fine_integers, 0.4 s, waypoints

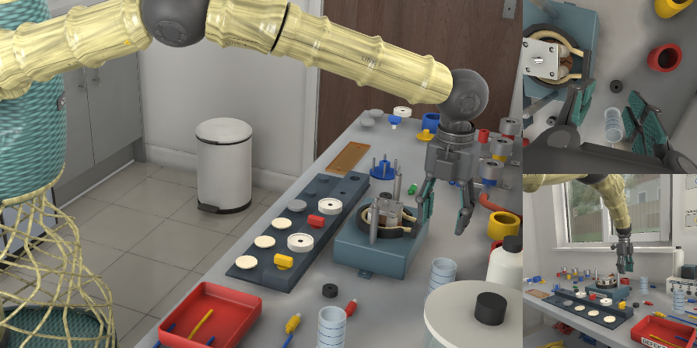R 991 -384 123, 0 0 -100, 86 -50 0, 56. Camera 680 -1482 747, -1 90 -45, 100 2 1
99130,-38374,12292,27212,15626,15,5605

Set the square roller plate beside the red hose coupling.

95549,-34971,13881,29976,9148,61,6831
